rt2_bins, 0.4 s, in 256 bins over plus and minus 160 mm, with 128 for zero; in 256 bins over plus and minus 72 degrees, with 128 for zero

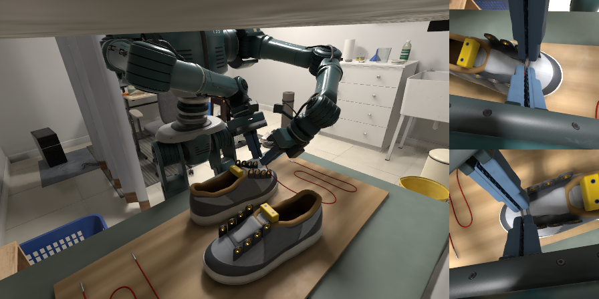R 358 39 121, 49 1 -87, 1 -100 -1, 2. L 394 42 115, -55 -33 -76, -11 94 -33, 3. Base. Camera 832 -354 447, -77 46 -45, 53 85 -6

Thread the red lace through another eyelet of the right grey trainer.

0 128 128 128 128 128 128 226 128 128 128 128 128 128 255 128 128 128
